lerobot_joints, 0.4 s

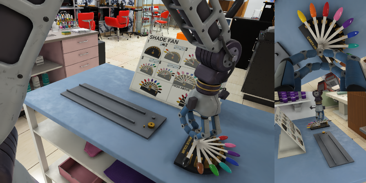R joints 32 23 110 0 47 88, 726 -266 75, 0 0 -100, -50 -87 0, 14, tips 18 -15 131, 18 15 131, -18 6 129, -18 -6 129. Torso joints 361. Base. Camera 267 -325 437, 76 45 -48, 54 -84 6
{"j1.pos": 31.9, "j2.pos": 23.1, "j3.pos": 110.2, "j4.pos": -0.1, "j5.pos": 46.9, "j6.pos": 88.1, "grip.pos": 11, "thumb_x.pos": 18.5, "thumb_y.pos": -15.1, "thumb_z.pos": 130.7, "index_x.pos": 18.4, "index_y.pos": 15.1, "index_z.pos": 131.0, "middle_x.pos": -18.4, "middle_y.pos": 6.4, "middle_z.pos": 129.2, "ring_x.pos": -18.4, "ring_y.pos": -6.2, "ring_z.pos": 129.3, "t1.pos": 361.2, "forward.pos": 0.0, "left.pos": 0.0, "turn_left.pos": 0.0}

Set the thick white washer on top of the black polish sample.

{"j1.pos": 31.9, "j2.pos": 23.6, "j3.pos": 110.4, "j4.pos": -0.4, "j5.pos": 46.2, "j6.pos": 87.8, "grip.pos": 0, "thumb_x.pos": 18.4, "thumb_y.pos": -10.6, "thumb_z.pos": 128.4, "index_x.pos": 18.4, "index_y.pos": 9.4, "index_z.pos": 128.1, "middle_x.pos": -18.4, "middle_y.pos": 4.2, "middle_z.pos": 128.0, "ring_x.pos": -18.4, "ring_y.pos": -3.4, "ring_z.pos": 127.7, "t1.pos": 361.2, "forward.pos": 0.0, "left.pos": 0.0, "turn_left.pos": 0.0}
